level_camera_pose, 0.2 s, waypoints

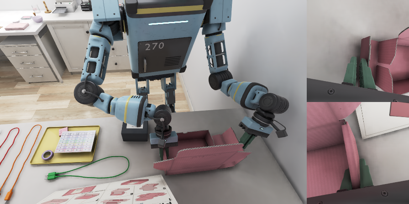R 54 670 274, 6 87 -50, -99 0 -11, 9. L 387 612 312, -34 86 -38, -94 -35 4, 8. Base. Camera 693, 1 74 67, 100 -1 0
R514667318506587450401500489009 L597653328466586462406465504008 B500500500

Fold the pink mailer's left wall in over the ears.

R513670318505585447401500489000 L603655329472592471405470498000
